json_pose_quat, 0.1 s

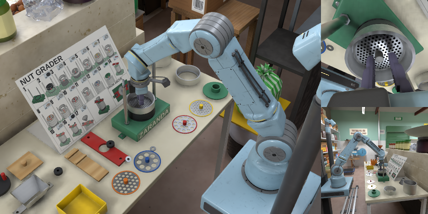R 548 85 106, 0 0 -100, 81 -58 0, 24. Base. Camera -158 844 1091, 45 -55 -70, -78 -63 0
{"arm": {"position": [0.548, 0.085, 0.106], "rotation": [0.001, -0.890, -0.457, -0.001], "gripper": 0.024}, "base": [0.000, 0.000, 0.000]}

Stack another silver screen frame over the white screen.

{"arm": {"position": [0.542, 0.086, 0.127], "rotation": [0.002, -0.889, -0.458, -0.001]}}
